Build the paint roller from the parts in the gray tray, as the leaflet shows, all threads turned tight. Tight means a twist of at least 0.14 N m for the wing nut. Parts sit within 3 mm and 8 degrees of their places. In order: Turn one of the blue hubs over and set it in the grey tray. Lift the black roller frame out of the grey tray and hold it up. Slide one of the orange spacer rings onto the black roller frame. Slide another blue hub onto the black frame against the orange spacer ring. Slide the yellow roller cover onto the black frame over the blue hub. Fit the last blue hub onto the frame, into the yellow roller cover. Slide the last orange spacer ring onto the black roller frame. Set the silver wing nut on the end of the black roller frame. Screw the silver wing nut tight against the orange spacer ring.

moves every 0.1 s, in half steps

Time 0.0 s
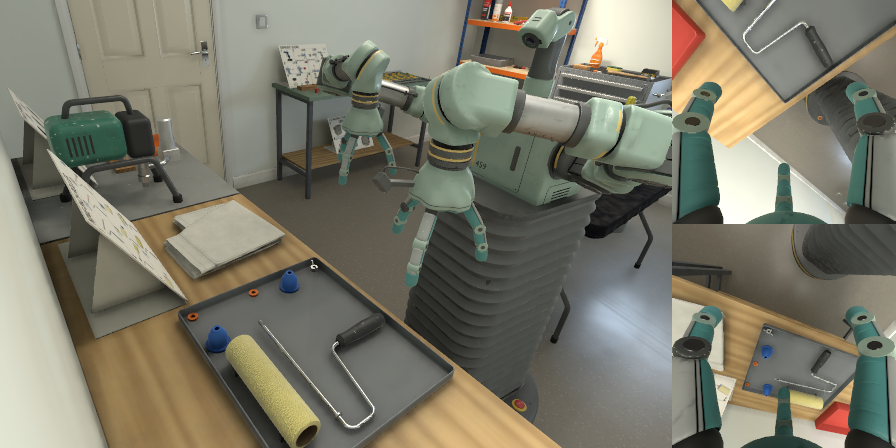C529 R519596485500600500550500414142t500418647i571541647m429541647e504555551 L542589388500600500450500586142t500582647i571459647m429459647e612541383

R502498502 L502498502
B503501501
B510505505
B521510510
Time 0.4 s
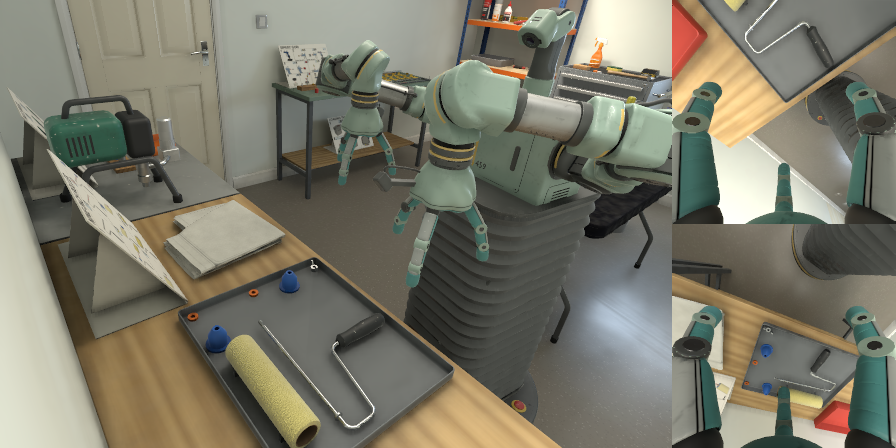C529 R519595485500600500551500414142t500418647i571541647m429541647e503555549 L542589387500600500449500586142t500582647i571459647m429459647e612541381

B531516515
B540520519
B545523522
B549525524
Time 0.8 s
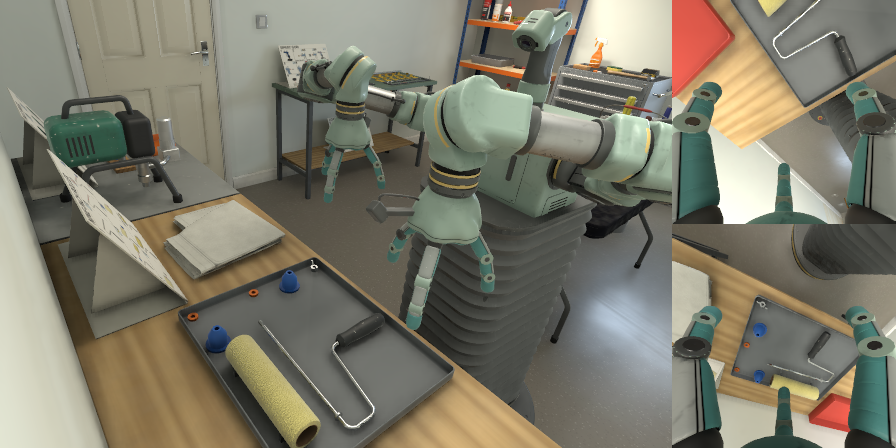C529 R509596460501600500556500417142t500418647i571541647m429541647e493556529 L538590364500600500444500583142t500582647i571459647m429459647e609541367

B549525525
B548524524
B543522522
B537519518
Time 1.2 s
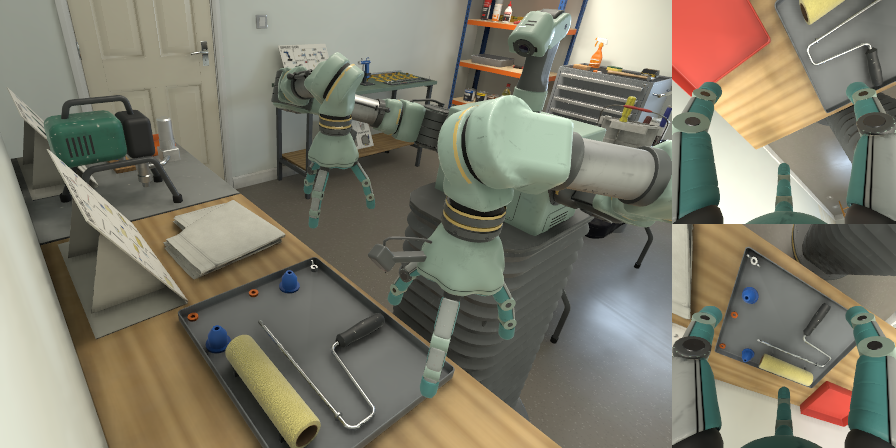C529 R502596435500600500561500421142t500418647i571541647m429541647e480555501 L537590341500600501439500579142t500582647i571459647m429459647e608541347

B528515514
B519509509
hold
hold
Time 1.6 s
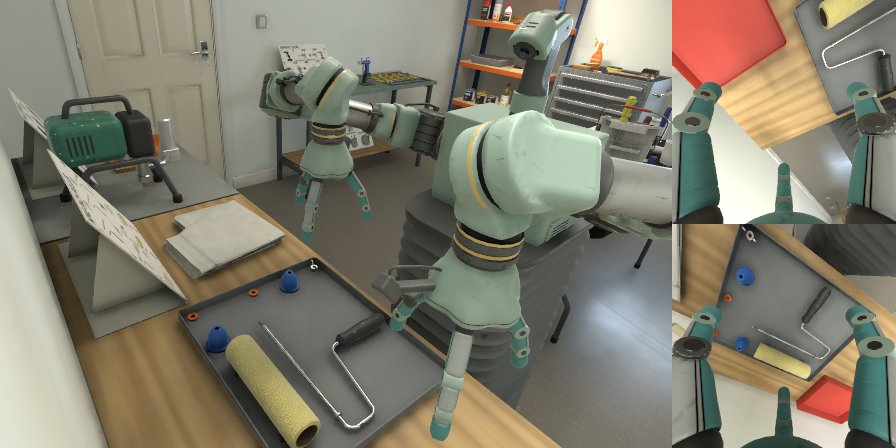C529 R500596425500600501563500422142t500418647i571541647m429541647e475555489 L537590332500600501437499578142t500582647i571459647m429459647e608541338

hold
hold
hold
hold
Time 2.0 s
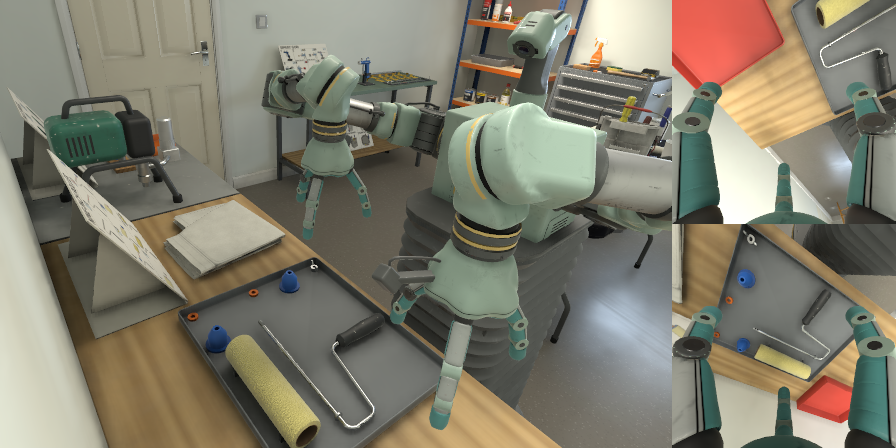C529 R500595427500600500563500422142t500418647i571541647m429541647e475555489 L538589334500600500437500578142t500582647i571459647m429459647e607541339

hold
hold
hold
hold
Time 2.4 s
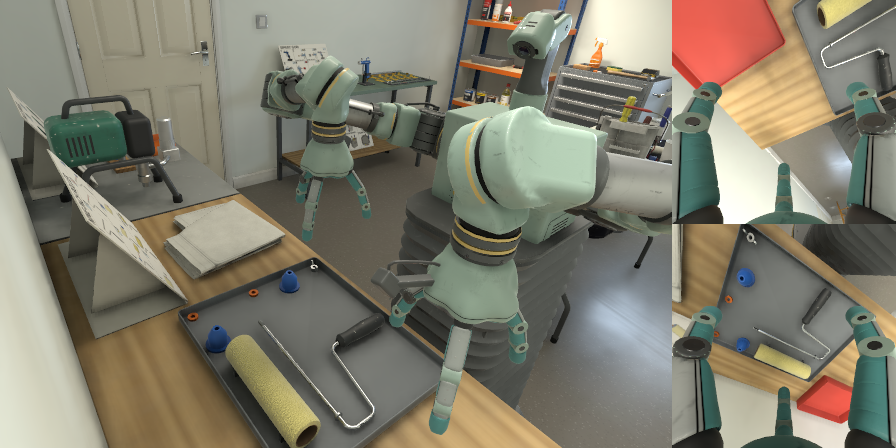C529 R500596426500600500563500422142t500418647i571541647m429541647e475555489 L537589333500600500437500578142t500582647i571459647m429459647e607541339

hold
hold
hold
hold
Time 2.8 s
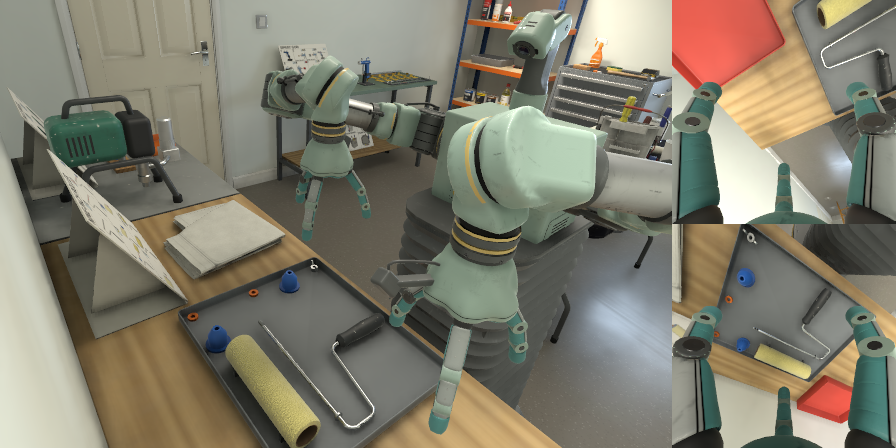C529 R500596426500600500563500422142t500418647i571541647m429541647e475555489 L537589333500600500437500578142t500582647i571459647m429459647e607541339

hold
hold
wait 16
R499502506500494500500t500504500i497498500m503498500 L499500510506496501500t500496500i496502500m504502500
R495510510500488500500t500512500i490494500m510494500 L496504522514490499500t500488500i489506500m511506500
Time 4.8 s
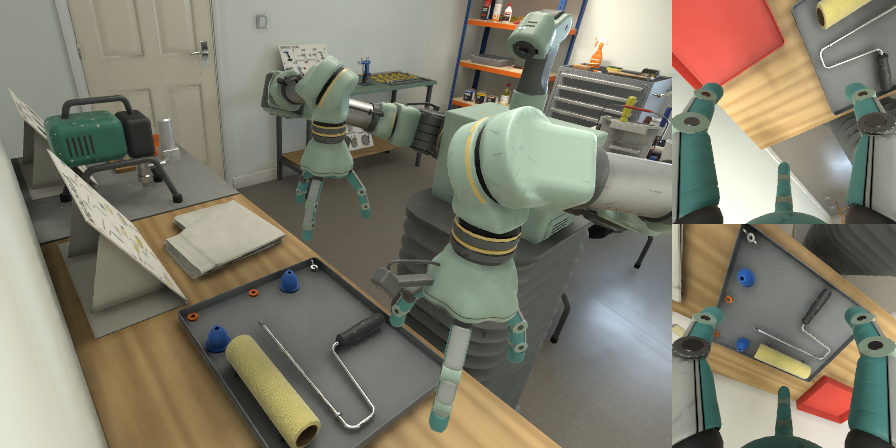C529 R500596427500600500564500423142t500421647i568539647m432539647e475555489 L537590334500600502436499577142t500579647i568461647m432461647e607541339

R489522517500476500500t500512500i490494500m510494500 L491510539526482496500t500488500i490506500m510506500
R484534525500466500500t500509499i491495499m509495499 L487518557539474495500t500491500i491506500m509506500
R479542530500458500500t500506500i491495500m509495500 L484522571549466494500t500494500i491506500m509506500
R477546534500454500500t500505500i490494500m510495500 L481526579555462495500t500495500i490505500m510505500
